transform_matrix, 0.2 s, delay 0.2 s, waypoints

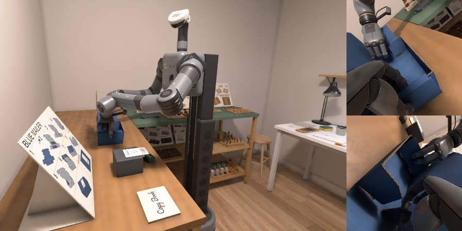R 506 -192 45, 43 -1 -90, 9 100 3, 0, tips 17 37 107, 24 50 108, 6 45 64, -14 43 56. L 480 29 57, -1 0 -100, 3 100 0, 25, tips 17 -30 123, 26 -71 125, 6 -71 125, -13 -40 67. Base. Camera 551 1112 452, -37 -89 -25, -93 37 4
right matrix: -0.901 0.086 0.426 0.506 0.091 0.996 -0.008 -0.192 -0.425 0.031 -0.905 0.045; gripper: 0.000; thumb: 0.017 0.037 0.107; index: 0.024 0.050 0.108; middle: 0.006 0.045 0.064; ring: -0.014 0.043 0.056
left matrix: -1.000 0.030 -0.006 0.480 0.030 1.000 0.005 0.029 0.006 0.005 -1.000 0.057; gripper: 0.025; thumb: 0.017 -0.030 0.123; index: 0.026 -0.071 0.125; middle: 0.006 -0.071 0.125; ring: -0.013 -0.040 0.067
base: 0.000 0.000 0.000

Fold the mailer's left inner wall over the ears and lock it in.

right matrix: -0.904 0.089 0.419 0.507 0.091 0.996 -0.014 -0.192 -0.418 0.026 -0.908 0.042; thumb: 0.021 0.053 0.097; index: 0.023 0.036 0.098; ring: -0.013 0.043 0.057
left matrix: -1.000 0.030 -0.001 0.480 0.030 1.000 0.004 0.029 0.001 0.004 -1.000 0.056; gripper: 0.005; thumb: 0.019 -0.045 0.119; index: 0.025 -0.060 0.123; middle: 0.006 -0.063 0.123; ring: -0.013 -0.040 0.064
